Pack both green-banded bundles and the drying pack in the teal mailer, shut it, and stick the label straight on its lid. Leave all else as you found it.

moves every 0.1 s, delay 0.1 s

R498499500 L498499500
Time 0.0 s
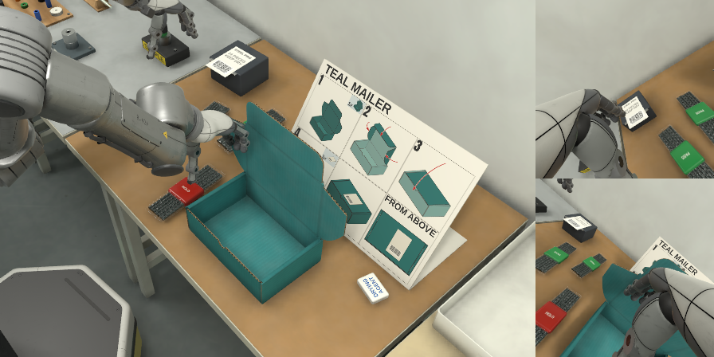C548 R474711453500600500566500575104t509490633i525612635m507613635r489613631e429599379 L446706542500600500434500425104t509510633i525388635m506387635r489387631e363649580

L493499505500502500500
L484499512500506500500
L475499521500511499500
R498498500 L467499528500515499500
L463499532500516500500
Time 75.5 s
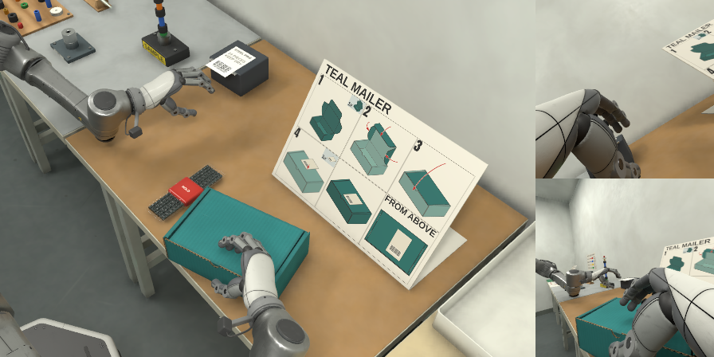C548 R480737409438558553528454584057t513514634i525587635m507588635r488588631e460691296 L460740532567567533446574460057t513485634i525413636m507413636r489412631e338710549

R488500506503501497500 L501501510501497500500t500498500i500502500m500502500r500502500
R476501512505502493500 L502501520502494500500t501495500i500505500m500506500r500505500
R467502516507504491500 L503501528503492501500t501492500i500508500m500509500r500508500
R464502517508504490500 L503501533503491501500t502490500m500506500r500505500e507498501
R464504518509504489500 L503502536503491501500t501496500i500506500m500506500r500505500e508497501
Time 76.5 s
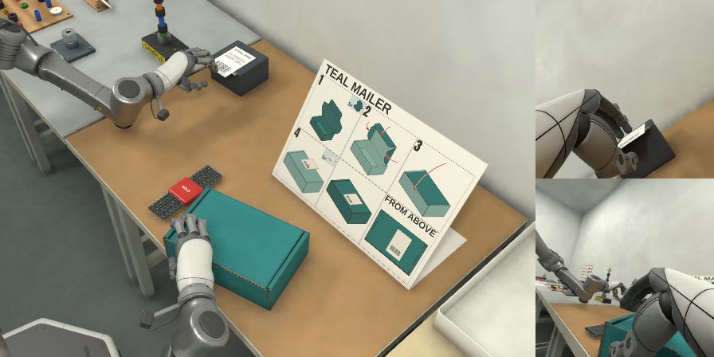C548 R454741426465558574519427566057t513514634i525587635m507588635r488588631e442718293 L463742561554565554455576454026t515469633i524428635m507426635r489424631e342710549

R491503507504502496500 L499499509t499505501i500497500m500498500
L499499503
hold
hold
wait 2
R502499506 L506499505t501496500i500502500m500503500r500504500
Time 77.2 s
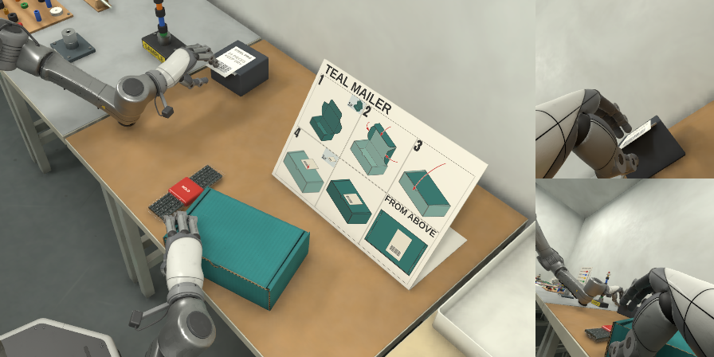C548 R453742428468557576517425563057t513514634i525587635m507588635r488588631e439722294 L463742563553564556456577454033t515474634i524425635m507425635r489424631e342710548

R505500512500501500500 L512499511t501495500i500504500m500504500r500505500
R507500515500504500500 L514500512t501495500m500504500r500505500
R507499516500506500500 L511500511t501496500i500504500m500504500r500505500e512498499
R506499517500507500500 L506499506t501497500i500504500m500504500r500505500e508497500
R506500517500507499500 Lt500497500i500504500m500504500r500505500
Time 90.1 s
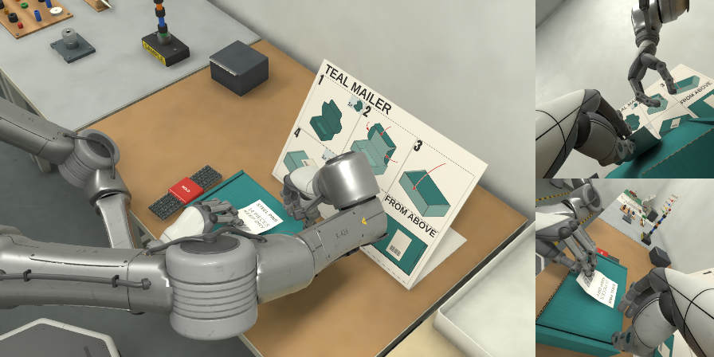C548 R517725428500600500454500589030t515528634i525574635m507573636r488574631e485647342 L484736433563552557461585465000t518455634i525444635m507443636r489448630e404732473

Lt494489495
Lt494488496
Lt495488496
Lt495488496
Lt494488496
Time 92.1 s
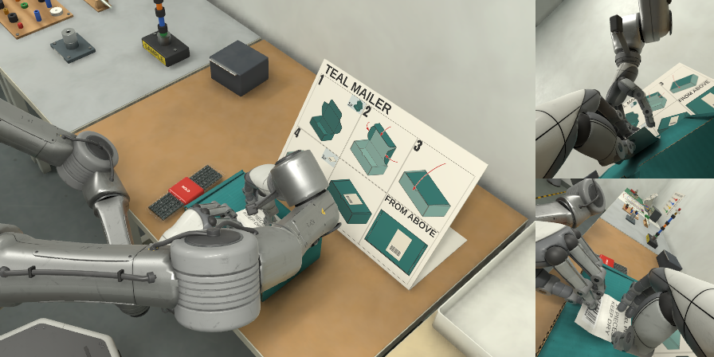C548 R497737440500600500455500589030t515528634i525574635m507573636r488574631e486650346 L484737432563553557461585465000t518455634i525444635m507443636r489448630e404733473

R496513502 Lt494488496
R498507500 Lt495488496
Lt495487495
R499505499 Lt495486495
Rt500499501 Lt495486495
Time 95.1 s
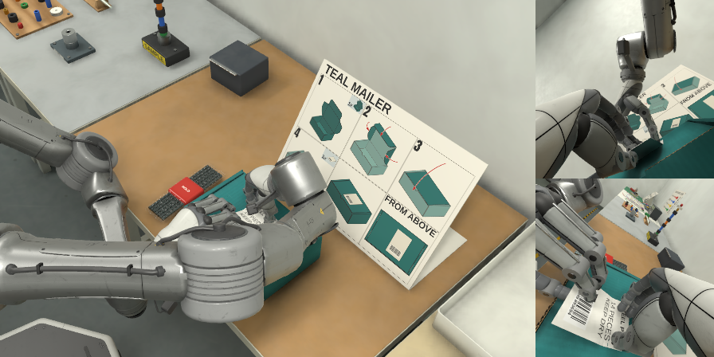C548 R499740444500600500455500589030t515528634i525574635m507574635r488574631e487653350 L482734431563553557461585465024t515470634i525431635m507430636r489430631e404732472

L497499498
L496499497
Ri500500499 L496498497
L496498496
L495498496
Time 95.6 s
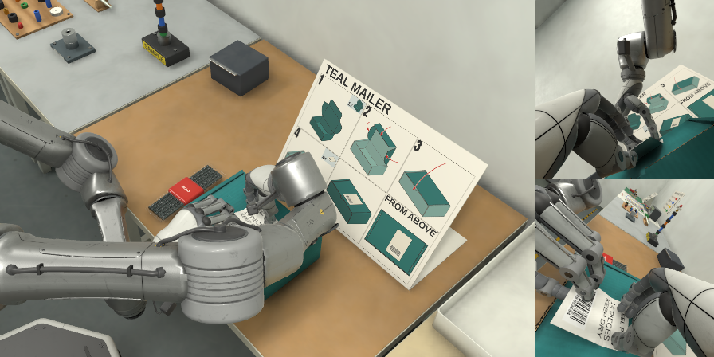C548 R499740444500600501455499589030t515527634i525573635m507573635r488574631e487653350 L482735431563553557461585465023t515470634i525431635m507430636r489430631e404733472

Rm500504501 L495498496t500499499
Rm500504502
hold
Rt500501500
Rm499504502
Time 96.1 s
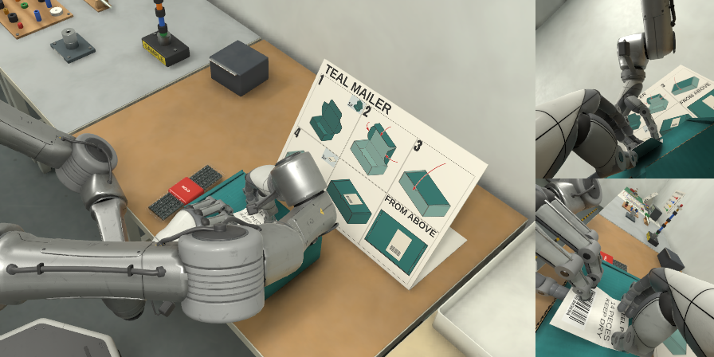C548 R499740444500600500455500589030t515527634i525573635m507573635r488574631e487653350 L481735430563553557461585465023t515469634i525431635m507430636r489430631e404733472

L495498498500501500500t499505500i500496500m500497499r500496500
L488498496501502501500t499508501i500492501m500493500r500492500
R497504497 L480493498503504502500t498510500i500490500m500490500r500490500
R491504492 L475484505505507503500t498511500i500489500m500490500r500490500
R485504488 L475477514506509503500t498511500i500489500m500490500r500490500e488505531
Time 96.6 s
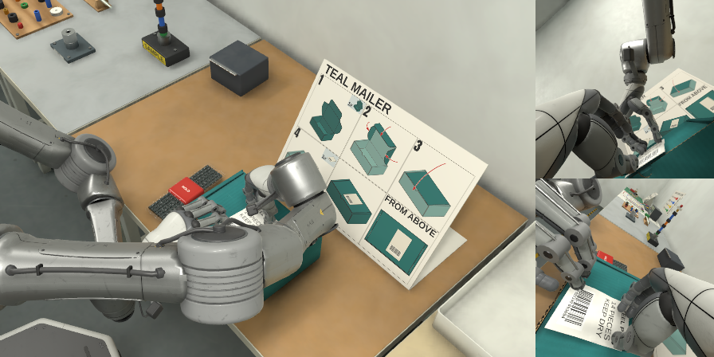C548 R498740443500600501455499589030t515528634i525573635m506574635r488574631e487653349 L475732428565552555457585469041t514478634i525422635m507421635r489421631e403733476

R483504485m501503502 L475473523506510504500i500492500m500492500r500492500e477513534
R482504484t500499500 L476472530507510504500r500495500e469517536
R482504484 L477474535507510503500t500501500e464517539
R482504484 L478477537507509503500e464512541
R483504484m501502501 L479480537507509503500e466506541
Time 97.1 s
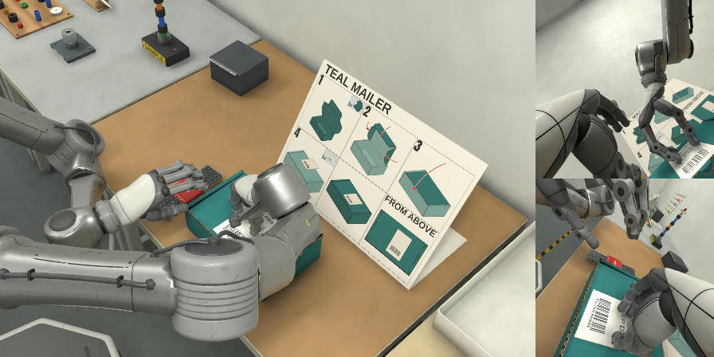C548 R490740436501600501455499589030t515528634i525573635m506575636r488574631e485650341 L463719442571552548447584488059t512487634i525412635m507412635r489411631e387741496

R483504485 L482483532506508502500e473499538
R483504485m502501501 L487487524504506501500e483494531
R487503488 L492491515503503500500e491493521
R493503493 L496496506
hold
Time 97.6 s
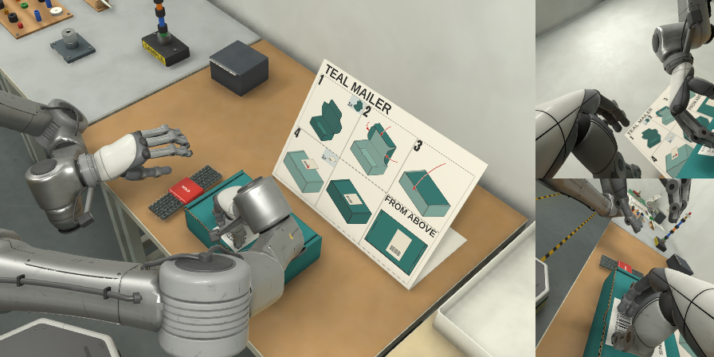C548 R483741430501600501455499589030t515528634i525573635m507574635r488574631e484648335 L456712454574551544443582501060t512487634i525412635m507412635r489411631e378739509

Rm500502502 L499500501500500500500
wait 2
Rm500502502
hold
L500500500
hold
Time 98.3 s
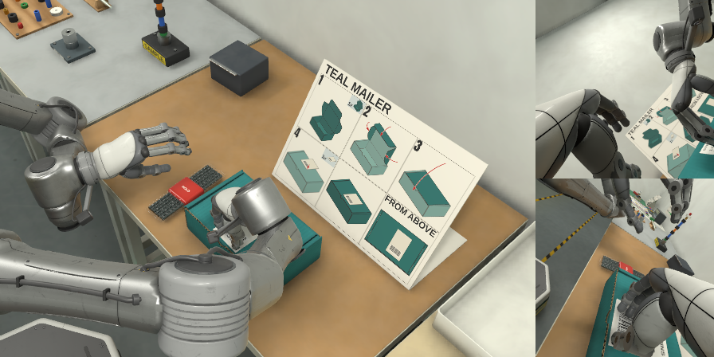C548 R483741430500600501455499589030t515527634i525573635m507574635r488574631e484648335 L456712455574551544443582501060t512487634i525412635m507412635r489411631e378739509

hold
L499500500
hold
R499503498499500500500
R499504498501500497500
R498505498504500495500
R498506497504500494500
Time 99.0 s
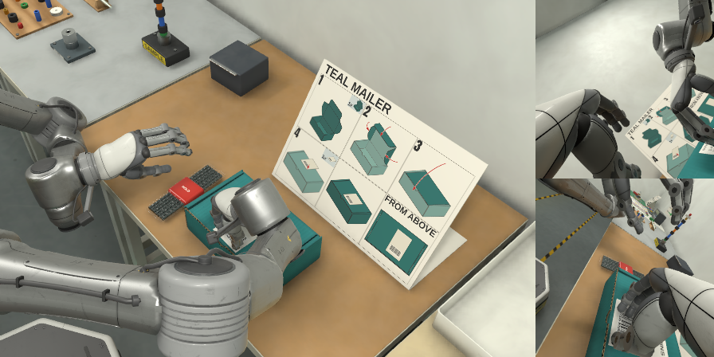C548 R483741430503600503455499589030t515527634i525573635m507574636r488574631e483649333 L456712454574551544443582501060t512487634i525412635m507412635r489411631e378739509

R498507498504500495500
hold
R499507499501500499500m499502500
Ri500500501m499501500
hold
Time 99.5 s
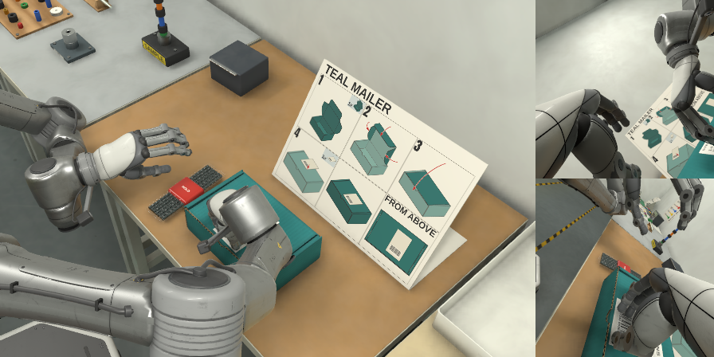C548 R483741429510599508455497589030t515528634i525573635m506575636r488574631e482648331 L456712454574551544443582501060t512487634i525412635m507412635r489411631e378739509

R500506499t499497501i500503501m500501499r500502500
R500496499t499493501i500509501m500504499r500506500
R500484498t498488501i500514500m500508499r500509500
R504472491t498487500i500513500m500510500r500510500
R508466481m500509500r500509500
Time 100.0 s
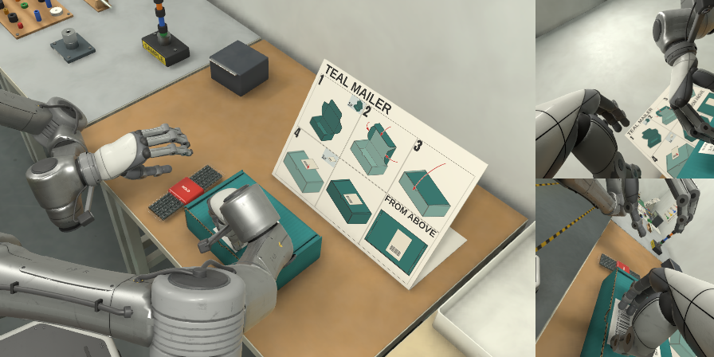C548 R483737429509599508455497589048t513519635i525584636m506582635r488582631e481645328 L457712455574551544443582501060t512487634i525412635m507412635r489411631e378739509

R509466470
R508467462
R505469457
R503470456
R501473457
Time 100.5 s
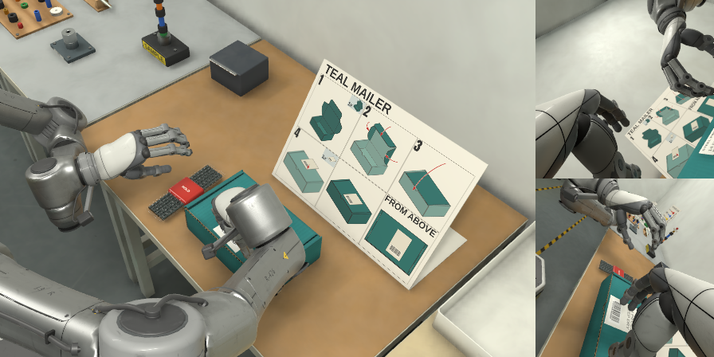C548 R488720410510599509455496589060t512513634i525589636m506589635r488589631e468638308 L456712454574551544443582501060t512487634i525412635m507412635r489411631e378739509

R500475460
R501480468
R501486478
R500493489
hold
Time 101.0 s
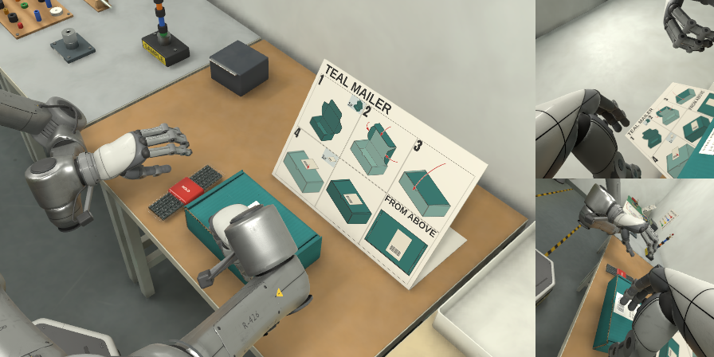C548 R489709393510599509455496589060t512513634i525589636m506589635r488589631e458637297 L456712454574551544443582501060t512487634i525412635m507412635r489411631e378739509

hold
hold
hold
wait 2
R498499501
hold
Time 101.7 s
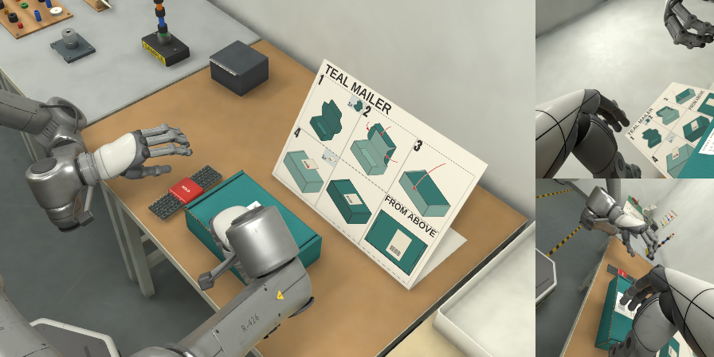C548 R489709393509599508455497589060t512513634i525589636m506589635r488589631e458637297 L456712454574551544443582501060t512487634i525412635m507412635r489411631e378739509

hold
hold
hold
hold
hold
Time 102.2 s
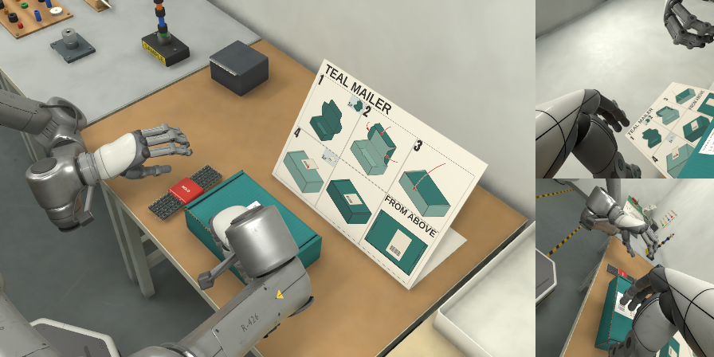C548 R489709393509599508455497589060t512513634i525589636m506589635r488589631e458637297 L456712454574551544443582501060t512487634i525412635m507412635r489411631e378739509

hold
hold
hold
hold
hold
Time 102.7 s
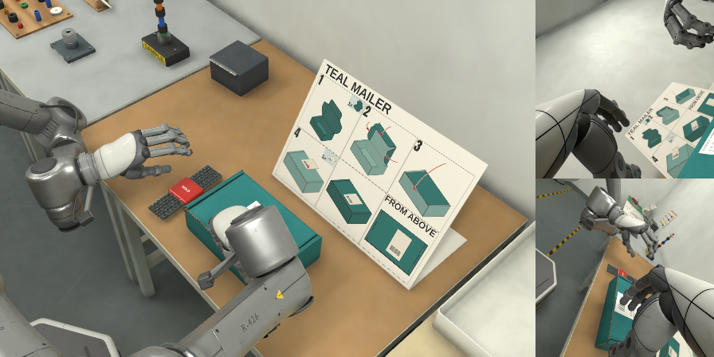C548 R489709393509599508455497589060t512513634i525589636m506589635r488589631e458637297 L456712454574551544443582501060t512487634i525412635m507412635r489411631e378739509

done
